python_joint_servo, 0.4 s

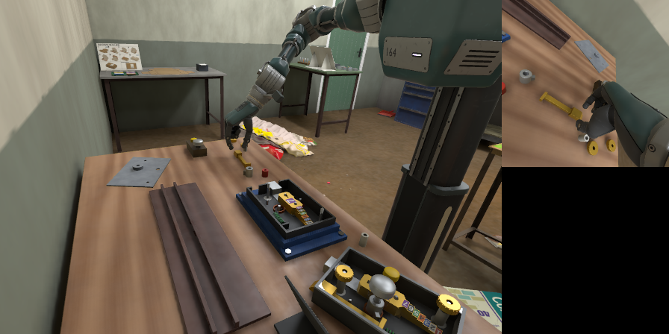R joints 57 82 -98 126 20 -39 69, 397 -261 37, 0 0 -100, 98 18 0, 15, tips 15 26 125, 15 68 125, 7 43 74, -10 40 66, -21 39 60. Torso joints 813. Base. Camera 508 532 361, -17 -88 -45, -98 17 4
arm.servo_j([0.997, 1.434, -1.710, 2.204, 0.344, -0.686, 1.197])
arm.gripper.move(0.015)
arm.move_thumb(0.015, 0.026, 0.125)
arm.move_index(0.015, 0.068, 0.125)
arm.move_middle(0.007, 0.043, 0.074)
arm.move_ring(-0.010, 0.040, 0.066)
arm.move_little(-0.021, 0.039, 0.060)
torso.move(0.813)
base.move(0.000, 0.000, 0.000)

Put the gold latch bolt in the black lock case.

arm.servo_j([1.001, 1.393, -1.774, 2.154, 0.256, -0.659, 1.273])
arm.move_thumb(0.014, 0.026, 0.124)
arm.move_middle(0.007, 0.043, 0.075)
arm.move_ring(-0.010, 0.041, 0.066)
arm.move_little(-0.020, 0.039, 0.060)
torso.move(0.814)
